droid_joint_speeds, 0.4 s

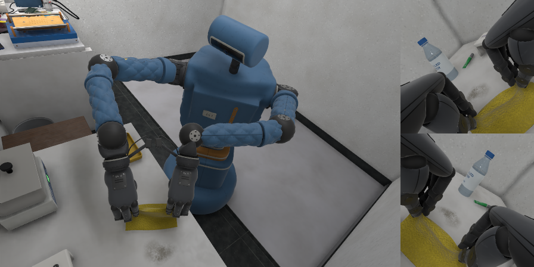R joints -50 139 66 80 104 -40 13, 736 -207 901, 10 13 -99, 89 43 15, 0, tips 16 39 124, 24 52 125, 6 51 124, -13 47 121. L joints 119 -8 -95 61 -122 79 -95, 705 -104 905, 18 -5 -98, -97 -16 -17, 0, tips 17 -38 123, 24 -51 125, 6 -48 123, -13 -48 121. Torso joints 160. Camera 987 -76 1504, -71 0 -70, -16 97 17

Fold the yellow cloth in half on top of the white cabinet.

[0.03, -0.05, -0.02, 0.07, -0.36, 0.55, 0.21, 1.00, 0.000, 0.000, 0.000, 0.000, 0.000, 0.000, 0.000, 0.000, 0.000, 0.000, 0.000, 0.000, 0.03, 0.01, -0.05, 0.07, -0.54, 0.00, 0.09, 1.00, 0.000, 0.000, 0.000, 0.000, 0.000, 0.000, 0.000, 0.000, 0.000, 0.000, 0.000, 0.000, 0.001]
